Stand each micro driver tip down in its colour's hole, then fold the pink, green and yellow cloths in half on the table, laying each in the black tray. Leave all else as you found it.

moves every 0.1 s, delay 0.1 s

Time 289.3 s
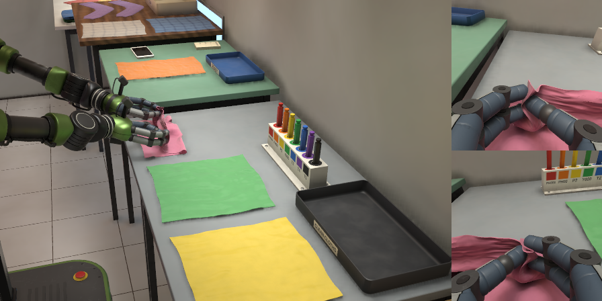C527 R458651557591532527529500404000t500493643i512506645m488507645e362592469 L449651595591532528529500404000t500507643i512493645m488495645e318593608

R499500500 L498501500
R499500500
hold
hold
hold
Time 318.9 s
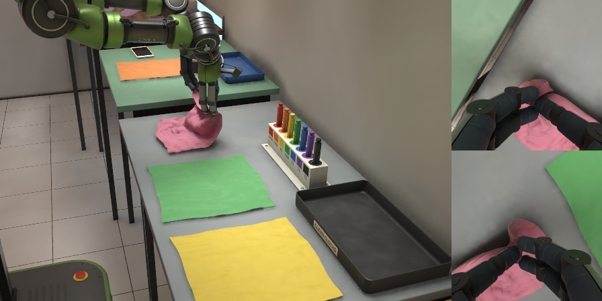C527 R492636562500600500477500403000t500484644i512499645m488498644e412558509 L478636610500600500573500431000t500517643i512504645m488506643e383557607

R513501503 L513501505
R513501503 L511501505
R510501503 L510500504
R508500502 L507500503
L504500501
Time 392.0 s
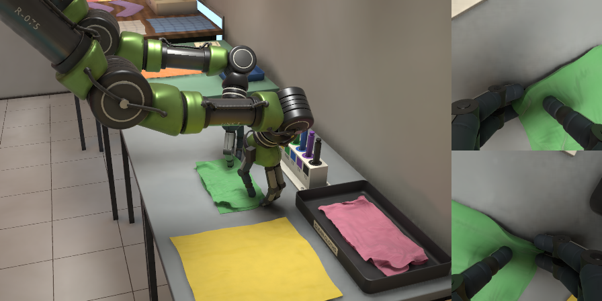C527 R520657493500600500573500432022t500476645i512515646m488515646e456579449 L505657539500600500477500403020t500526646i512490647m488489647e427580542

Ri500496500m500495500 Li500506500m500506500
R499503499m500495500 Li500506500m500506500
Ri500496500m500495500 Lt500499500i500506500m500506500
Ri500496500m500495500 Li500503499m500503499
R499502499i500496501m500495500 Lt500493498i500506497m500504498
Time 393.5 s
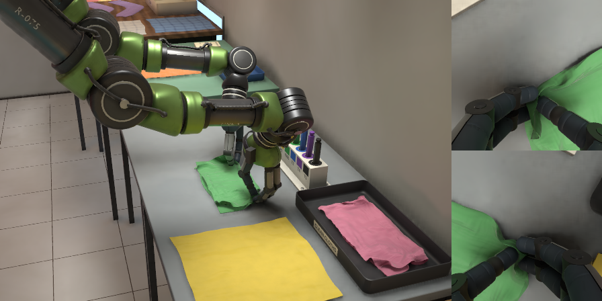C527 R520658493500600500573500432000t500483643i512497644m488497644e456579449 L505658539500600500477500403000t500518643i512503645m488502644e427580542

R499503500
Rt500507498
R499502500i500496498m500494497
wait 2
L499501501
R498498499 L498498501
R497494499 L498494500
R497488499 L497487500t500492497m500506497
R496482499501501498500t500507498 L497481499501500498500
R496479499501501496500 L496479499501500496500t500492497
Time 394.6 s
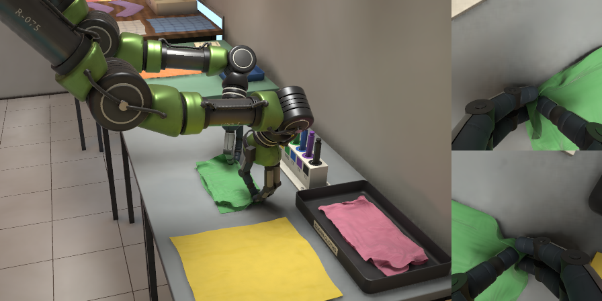C527 R520656492500600500573500432000t500483643i512497643m488497644e454581448 L505656539500600500477500403000t500518643i512503645m488502645e425581541

R496479499502501494500 L496480498502500494500
R496481499502500493500i500495499 L496480499502499492500
R496481499503500492500 L497481499502499491500
R496481499503500490500t500507498i500495498 L497480499503499490500
R496480499504501489500 L497480499503500489500
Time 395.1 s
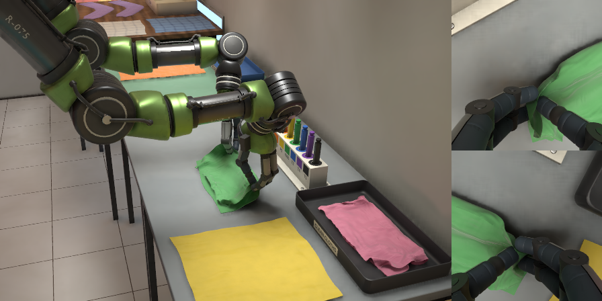C527 R519648492509600503573496431000t500483643i512496644m488497644e446587445 L504648538510599503478505403000t500517643i512503645m488502645e416587540

R496480499504501488500t500508497 L496480499504500488500
R497479499504501488500 L497480499503499488500
R497479499504501488500 L497480499503499488500
R497480499504501488500 L498480499503499488500
R497480499504501488500 L498480500504499488500
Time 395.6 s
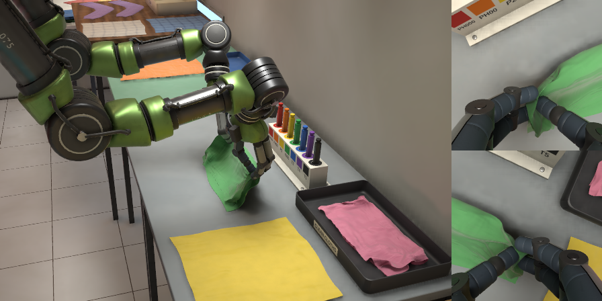C527 R518640492525597508570488430000t500484643i512496644m488497645e436592441 L504640538525596507480513403000t500517643i512503645m488502645e407592538

R497479499504501487500 L498479500504499488500
R497478499504501487500 L498478499504499487500
R496478499504501487500 L498478499504499487500
R497476500504501488500 L498476499504499487500
R497474500504501488500 L499475500503499488500
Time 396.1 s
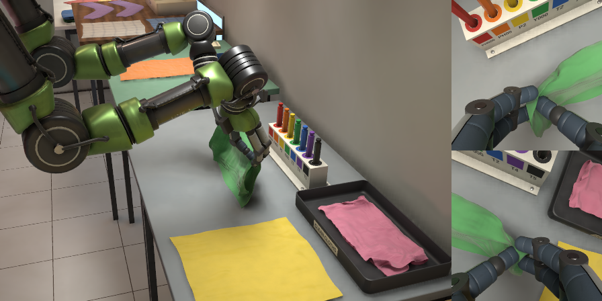C527 R518632492541590513566480428000t500484643i512496644m488497645e428595438 L504632538541590513484521403000t500517643i512503645m488502645e399595536

R498474500503501489500 L499474500503500489500
R498474500503501490500 L500474500503500490500
R498478499502500492500 L500478499502500492500
R498482500502500494500 L500482499502500494500
R498489499 L499488500
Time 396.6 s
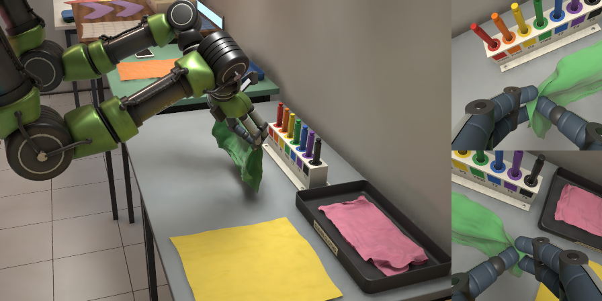C527 R518622492553583516562474426000t500484643i512496644m488497645e423597436 L504622538553583516488526404000t500517643i512503645m488502645e394596535

R499494500 L499494500
hold
hold
hold
hold
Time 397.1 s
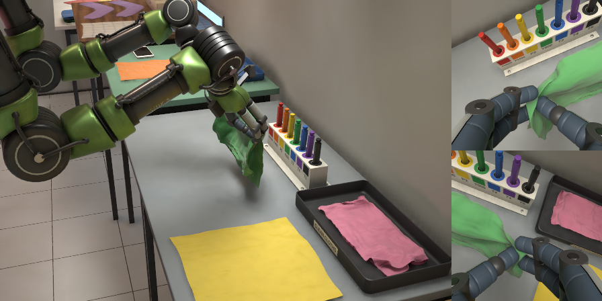C527 R518620492555582516562473426000t500484643i512496644m488497645e423597436 L504620538555582517488528405000t500517643i512503645m488502645e394596535

hold
hold
hold
hold
hold
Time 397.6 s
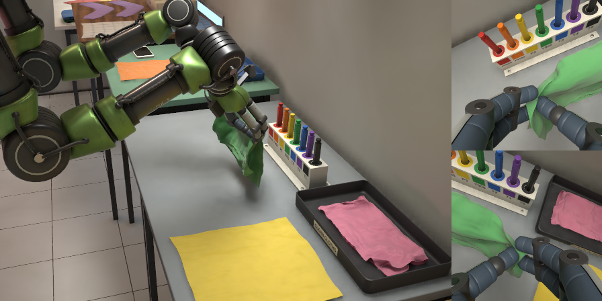C527 R518620492555582516562473426000t500484643i512496644m488497645e423597436 L504620538555582517488528405000t500517643i512503645m488502645e394596535

hold
hold
hold
hold
hold
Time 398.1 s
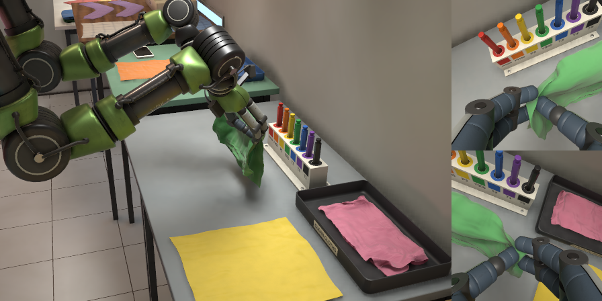C527 R518620492555582516562473426000t500484643i512496644m488497645e423597436 L504620538555582517488528405000t500517643i512503645m488502645e394596535

hold
hold
hold
hold
B501495500
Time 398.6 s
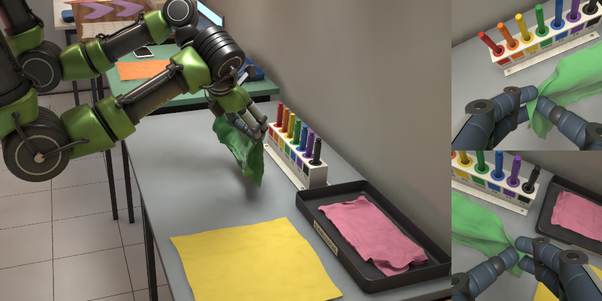C527 R518620492555582516562473426000t500484643i512496644m488497645e423597436 L504620538555582517488528405000t500517643i512503645m488502645e394596535

B504486500
B508473500
B512461499
B514451499
B516444499
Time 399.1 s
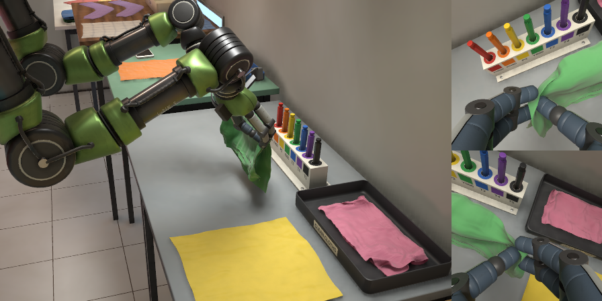C527 R525620482555582516562473426000t500484643i512496644m488497645e432597423 L511620528555582517488527404000t500517643i512503645m488502645e403596522

B517439500
B518436499
B518437499
B518441499
B516446500
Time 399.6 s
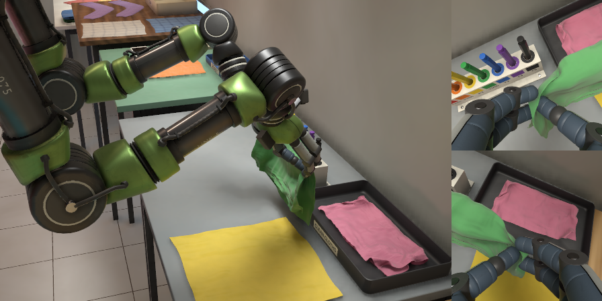C527 R543620452555582516562473426000t500484643i512496644m488497645e450597394 L530620498555582517488528405000t500517643i512503645m488502645e421596493

B514453500
B511463499
B507475499
B503487500
hold
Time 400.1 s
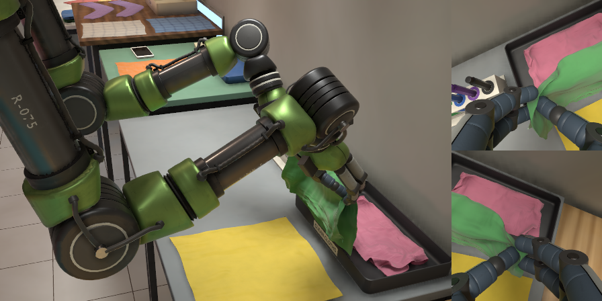C527 R555620433555582517562474426000t500484643i512496644m488497645e460597378 L542620480555582517488528405000t500517643i512503645m488502645e431596478

hold
hold
hold
hold
hold
